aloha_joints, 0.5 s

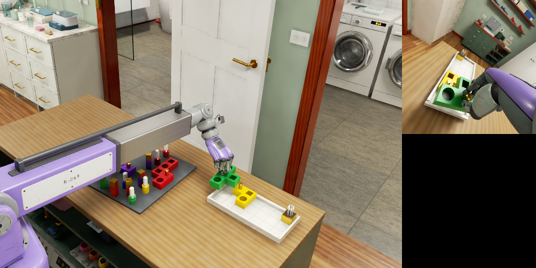R joints -12 86 290 -37 -91 102, 830 46 122, 4 -1 -100, 3 -100 1, 6, tips 14 35 122, 24 57 122, 5 55 123, -8 28 65, -17 31 57. Torso joints 702. Base. Camera 9 -794 982, 55 66 -52, 78 -62 5
[-0.206, 1.493, 0.290, -0.648, -1.580, 1.779, 0.07, 0.014, 0.035, 0.122, 0.024, 0.057, 0.122, 0.005, 0.055, 0.123, -0.008, 0.028, 0.065, -0.017, 0.031, 0.057, 0.702, 0.000, 0.000, 0.000]

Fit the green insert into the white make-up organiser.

[-0.191, 1.453, 0.306, -0.639, -1.598, 1.865, 0.00, 0.018, 0.055, 0.113, 0.021, 0.046, 0.119, 0.005, 0.047, 0.119, -0.008, 0.029, 0.064, -0.016, 0.031, 0.058, 0.702, 0.000, 0.000, 0.000]
